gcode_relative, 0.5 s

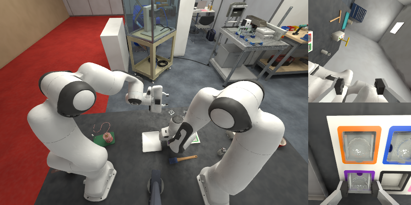R 301 -109 848, -3 2 -100, 15 -99 -3, 39. L 480 -52 1109, 0 -100 0, 44 0 90, 56. Camera -82 4 1730, 65 4 -76, 6 -100 0

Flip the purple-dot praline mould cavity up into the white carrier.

T1 G91 G1 X-0.5 Y0.9 Z-2.3 A-1.1 B-1.3 C0.0 S0.0
